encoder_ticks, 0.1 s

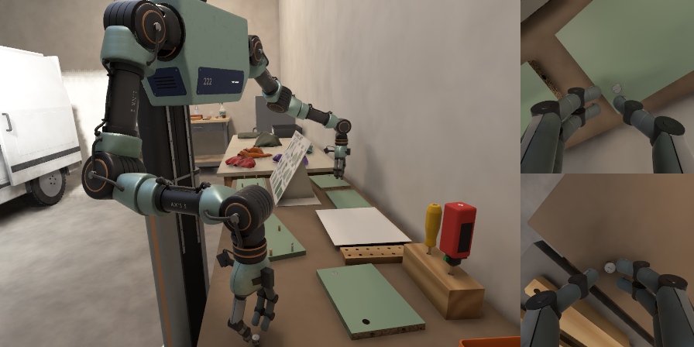R joints -7 19 97 19 -90 -77, 378 -339 39, 0 0 -100, 19 98 0, 20, tips 0 -19 146, 12 18 147, -12 18 146. L joints -7 58 60 65 -68 -122, 319 665 67, -1 0 -100, 8 100 0, 13, tips 0 16 146, 12 -15 147, -12 -15 147. Torso joints 819. Base. Camera 618 -749 458, -44 86 -25, 89 45 -4
1968,2264,3153,2261,1025,1174,20,0,-19,146,12,18,147,-12,18,146,1964,2703,2727,2784,1275,660,13,0,16,146,12,-15,147,-12,-15,147,819,0,0,2048

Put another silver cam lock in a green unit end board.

1969,2257,3131,2253,1046,1165,20,0,-19,145,12,18,146,-12,17,146,1963,2703,2727,2784,1275,660,13,0,16,145,12,-15,147,-12,-14,147,819,0,0,2048
